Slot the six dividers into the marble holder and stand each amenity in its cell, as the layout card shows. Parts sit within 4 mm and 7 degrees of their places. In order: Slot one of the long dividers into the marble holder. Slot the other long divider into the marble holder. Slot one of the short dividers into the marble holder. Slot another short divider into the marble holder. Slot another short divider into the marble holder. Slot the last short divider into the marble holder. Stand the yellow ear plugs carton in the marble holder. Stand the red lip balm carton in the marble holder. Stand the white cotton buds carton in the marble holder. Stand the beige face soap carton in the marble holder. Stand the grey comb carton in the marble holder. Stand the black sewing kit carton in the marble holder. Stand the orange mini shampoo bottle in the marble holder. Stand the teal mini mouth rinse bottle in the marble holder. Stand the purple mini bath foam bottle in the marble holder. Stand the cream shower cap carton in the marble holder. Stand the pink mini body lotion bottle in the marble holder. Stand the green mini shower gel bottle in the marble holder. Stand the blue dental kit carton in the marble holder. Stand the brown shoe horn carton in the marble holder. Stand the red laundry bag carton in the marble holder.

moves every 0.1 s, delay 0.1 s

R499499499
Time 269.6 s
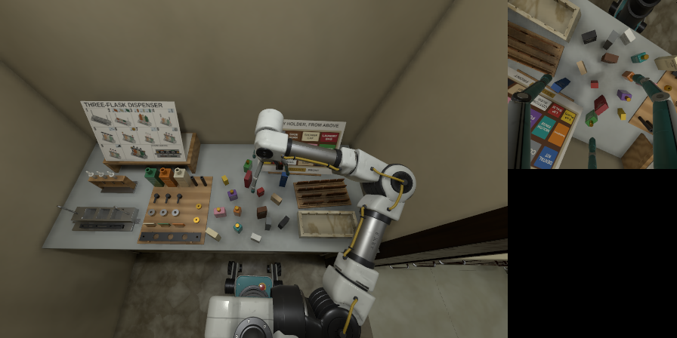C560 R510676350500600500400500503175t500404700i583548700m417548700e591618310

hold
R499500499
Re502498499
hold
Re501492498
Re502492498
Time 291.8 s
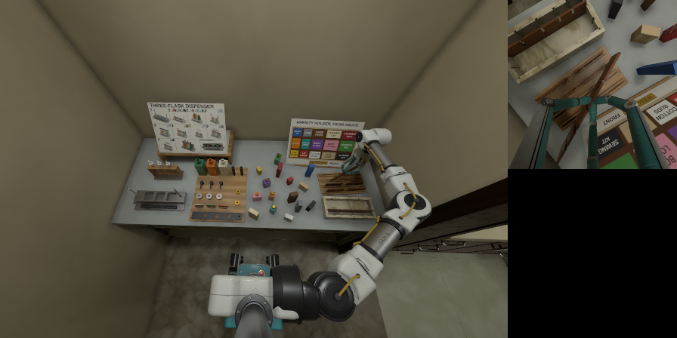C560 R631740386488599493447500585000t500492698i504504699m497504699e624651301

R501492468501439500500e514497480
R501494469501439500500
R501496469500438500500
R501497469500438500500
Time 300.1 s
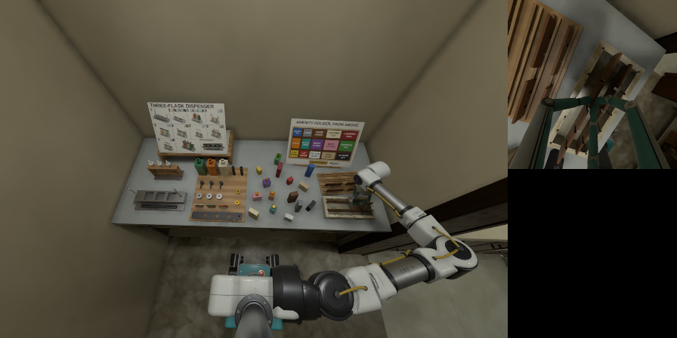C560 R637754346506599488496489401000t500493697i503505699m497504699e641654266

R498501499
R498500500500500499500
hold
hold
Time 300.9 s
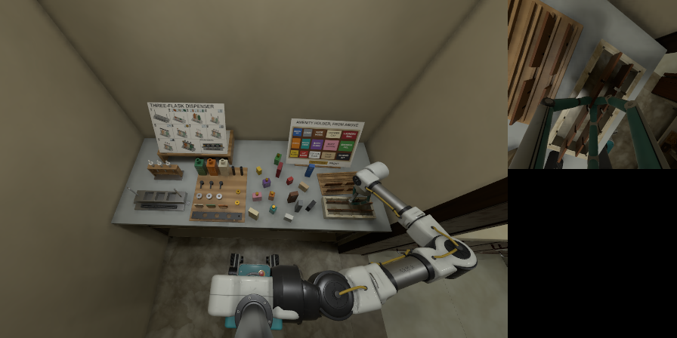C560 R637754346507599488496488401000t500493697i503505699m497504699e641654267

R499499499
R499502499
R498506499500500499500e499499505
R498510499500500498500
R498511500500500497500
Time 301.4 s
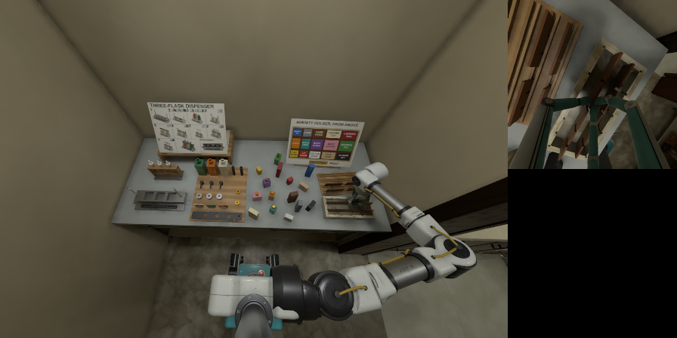C560 R637756346508599488496488401000t500493697i503505699m497504699e641654267

R499508499
hold
hold
hold
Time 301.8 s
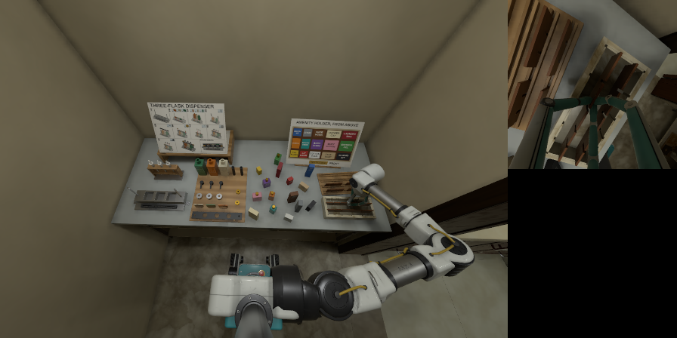C560 R637759346510599488496488401000t500493697i503505699m497504699e640655268

Rt500525489i467478479m533478479
R499499499t500517493i477484486m523484486
Rt500500499i497496496m503496496
Rt500489502i512504500m488504500
Rt500487503i513505501m487505501
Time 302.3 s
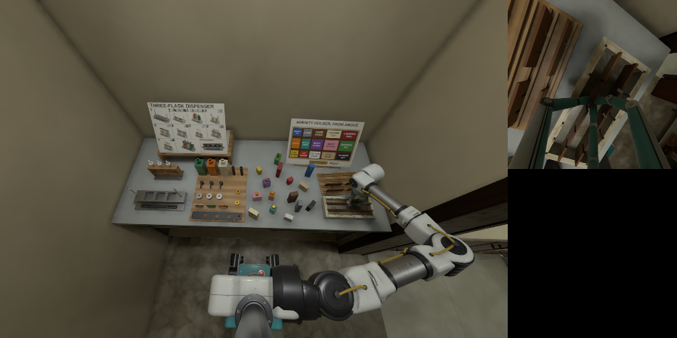C560 R637759346510599488496488401003t500491697i505505698m495505698e640655268

Rt500489503i512505502m488505502
Rt500497501
Rm499501500
R498497500i500500501
R497486502
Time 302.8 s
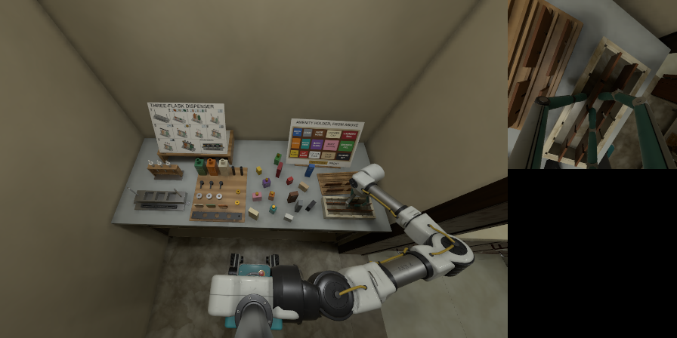C560 R637759346510599488496488401027t500481700i518510699m483510699e640655268

R495475504501503500500i499500500
R493471507503517499500
R491474510505534497500
R489480512506548496500
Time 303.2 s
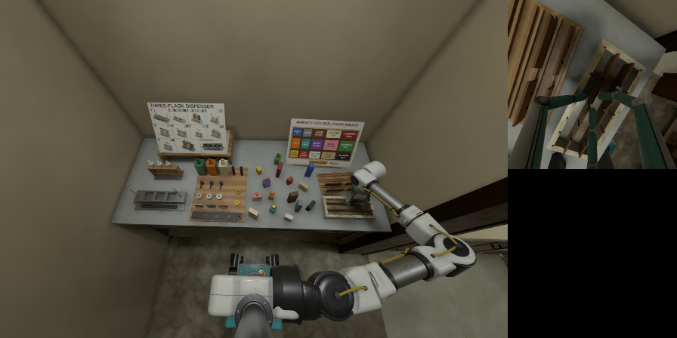C560 R635753347509599489491490401027t500480700i517510700m483510699e640654268

R488486513506555496500e498496509
R488491513506558496500
R489493512506559497500
R490495512506559497500
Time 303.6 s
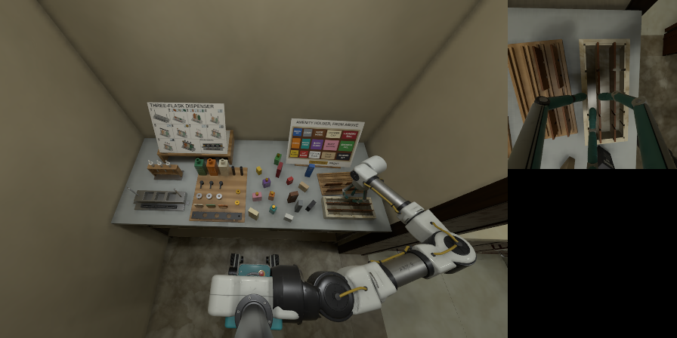C560 R632748352508599491438498422027t500480700i517510700m483510699e640652270

R490496512506559497500
R490497512506559497500
R489498512506559498500e498499507
R489498512505559498500e497498508
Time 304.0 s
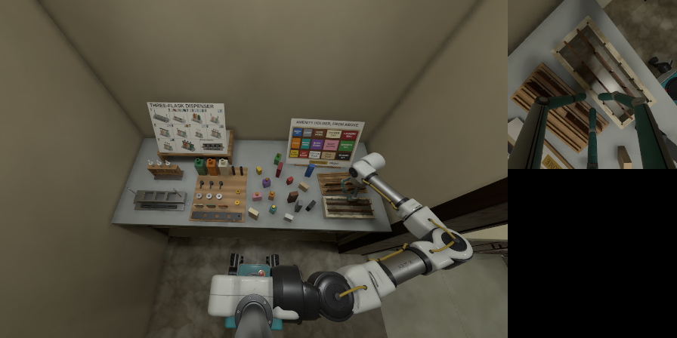C560 R629747356506600493402504479027t500480700i517510700m483510699e639653273

R490498511505560499500e497498509
R489500511504560499500
R489501512504560500500
R489502513504559500500
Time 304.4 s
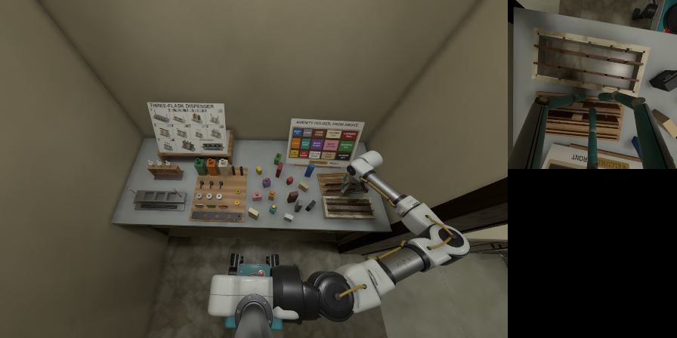C560 R626747361504600496411505545027t500480700i517510700m483510699e638652275

R489502513504559500500
R488505513503558500500e496502510
R488507513503553501500e495501513
R490512511502539501500
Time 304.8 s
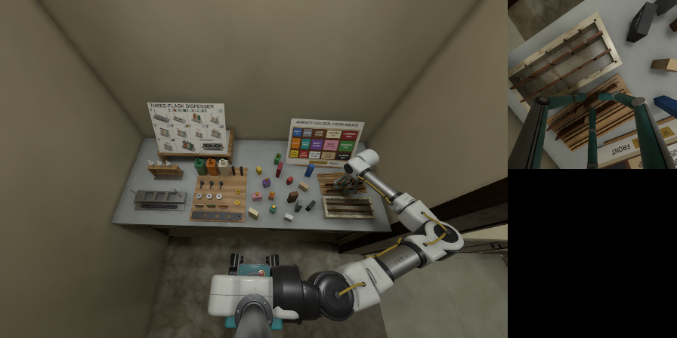C560 R622749365501600498459502591027t500480700i517510700m483510699e637653279

R493515508502524501500
R495513504
R497507501
hold
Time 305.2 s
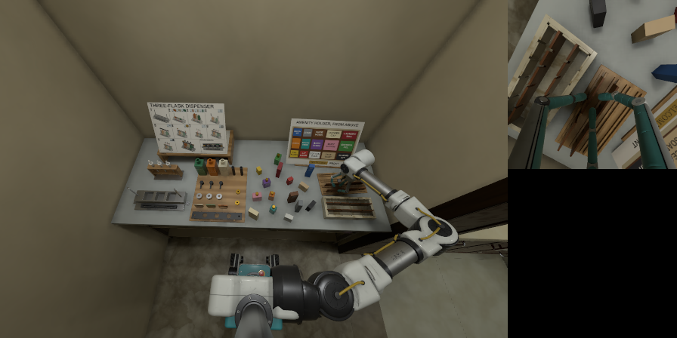C560 R619753369500600500494500600027t500480700i517510700m483510699e635654282

hold
hold
hold
hold
R499506500t500506500i496497500m504498500
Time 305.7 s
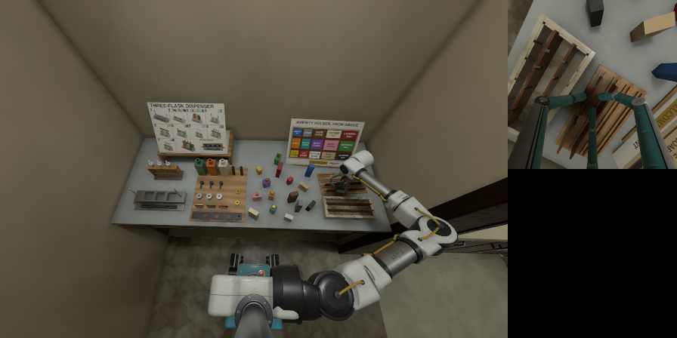C560 R619754369500600500494500600027t500480700i517510700m483510699e635654282

R499514500
R498516500t500506500i496497500m504498500
R498512499t500506500i495497500m504497500
R498506498t500506500
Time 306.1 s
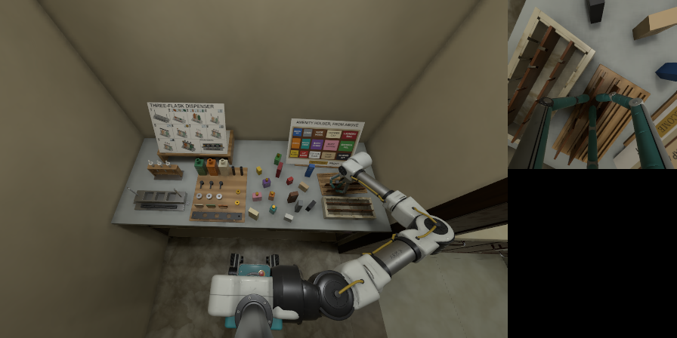C560 R619758369500600500494500600015t500487700i512507700m487508699e635655283

R499502498500501500500t500506500i495497500m504497500
R499500498t500501500i500499500m504498501
Rm504497500
Rt500500499m505496499
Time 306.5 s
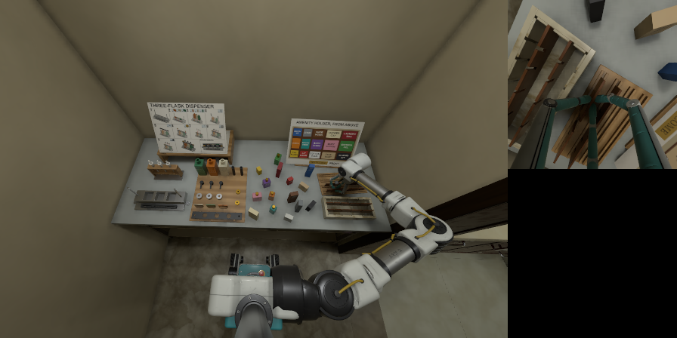C560 R619760369500600500495500600008t500490700i509506700m491506700e635656283

Rm506496499
Rt500503499i498499499m502498499
Rt500514495i485491493m513491493
Rt500525490i472484486m526483485
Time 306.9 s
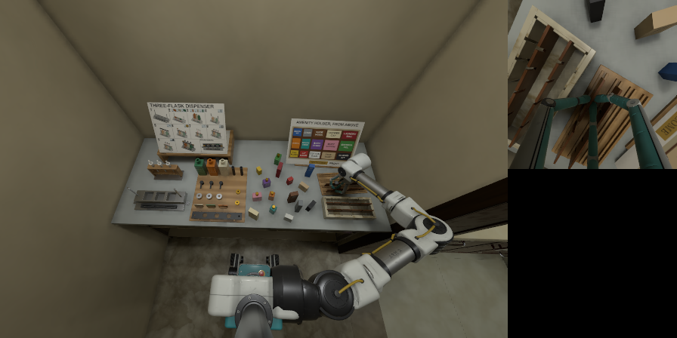C560 R619760369500600500495500600005t500490700i508505699m495505700e635656283

Rt500531485i467479480m534478478
Ri469480482
Ri468480481
R499494499t500528487m533478479
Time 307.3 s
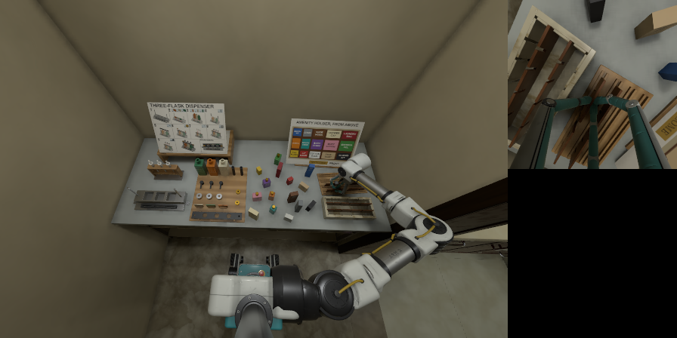C560 R619760369500600500495500600000t500493698i504505698m497505698e635656283

R499486499
R498473496500497499500
R496459491500492499500
R493453483500480499500
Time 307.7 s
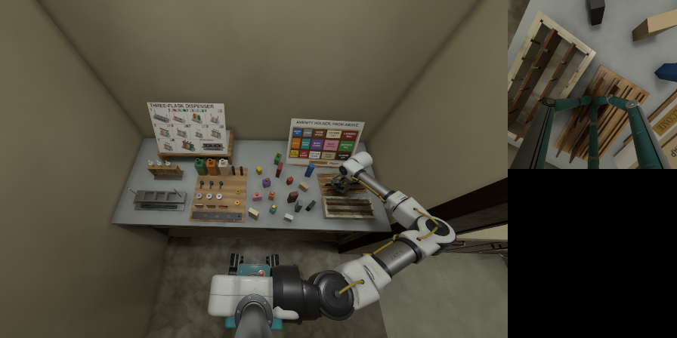C560 R619755368500600500493500600000t500493698i504505698m497505698e635655282

R490456475500463499500
R488468469500449499500e511491470
R487479466501441499500
R486489464501438499500
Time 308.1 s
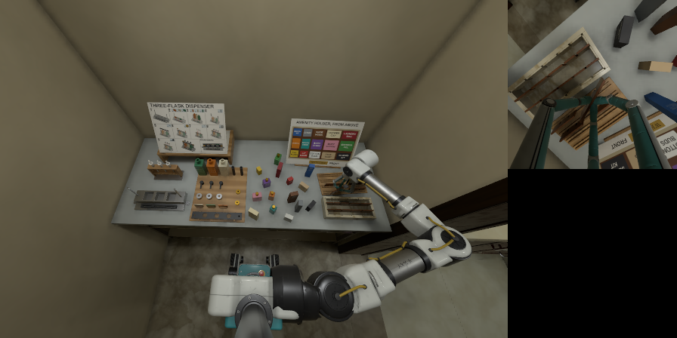C560 R616742361501600501453500588000t500493698i504505698m497505698e639652274

R486496462501437499500
R486502462502439499500
R486508462502442500500
R488513467501454500500
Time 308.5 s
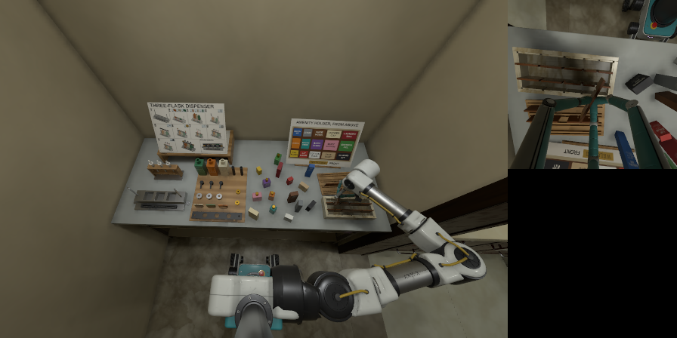C560 R612741349501600504407499536000t500493698i504505698m497505698e642652262

R491517476500471500500
R494516487
hold
hold
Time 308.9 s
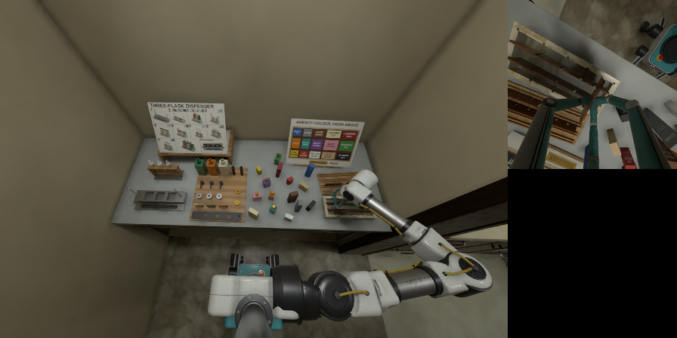C560 R609746342499600504400499504000t500493698i504505698m497505698e643653255

hold
hold
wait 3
R500502499500501500500
R501505500500502500500
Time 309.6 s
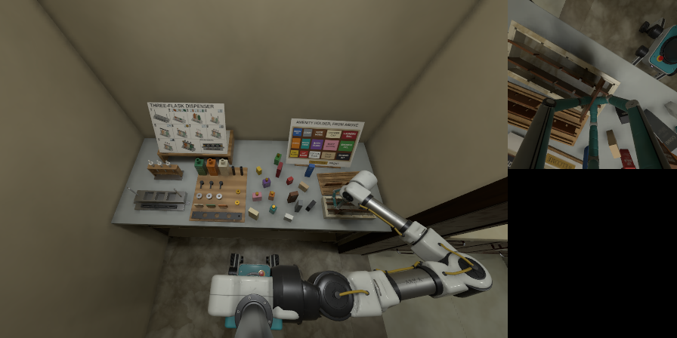C560 R609747342499600504400499504000t500493698i504505698m497505698e643654255

R500507500
R499506500
R499504500
R500502500
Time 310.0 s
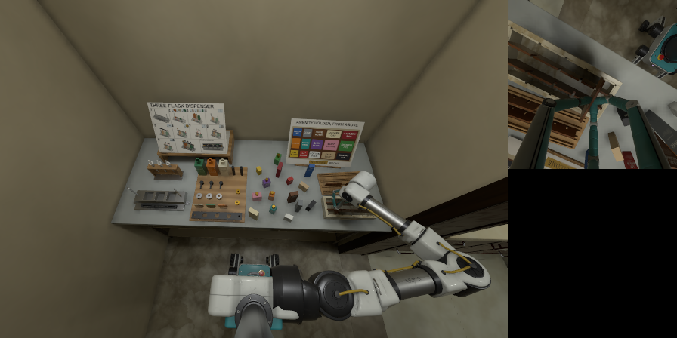C560 R610750342499600504400499505000t500493698i504505698m497505698e643654256

R500501499
R500501499
R500502498
R499502497
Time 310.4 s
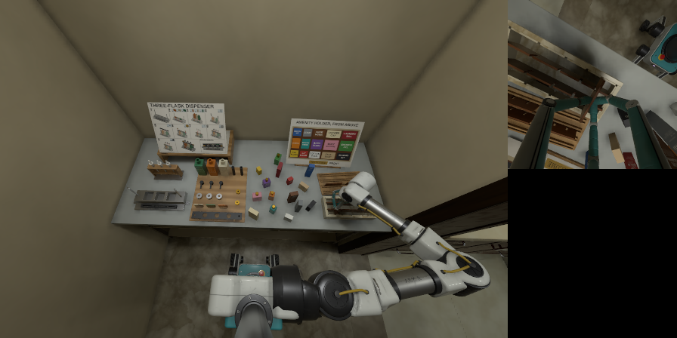C560 R610751342499600504400499505000t500493698i504505698m497505698e643654256

hold
R498500498
R497500499499500500500
R497501499
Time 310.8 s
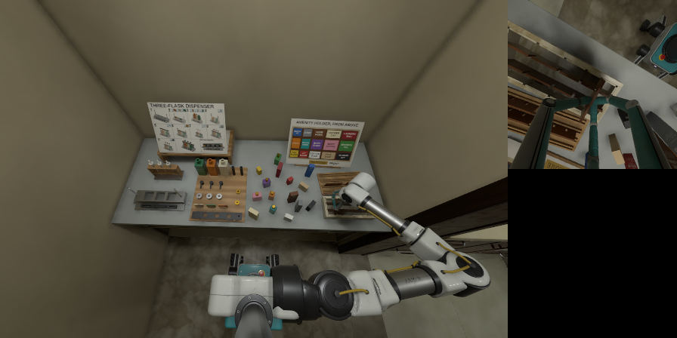C560 R610751342499600504400499505000t500493698i504505698m497505698e643654256

R498501500498500500500
R500501501497500500500
R500501502497500500500
R499501502497500500500
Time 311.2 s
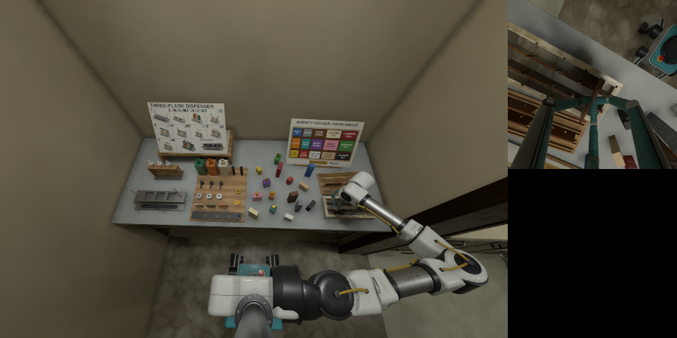C560 R610752342499600502400499505000t500493698i504505698m497505698e642654258

hold
hold
R499498499
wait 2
R499503499499500499500
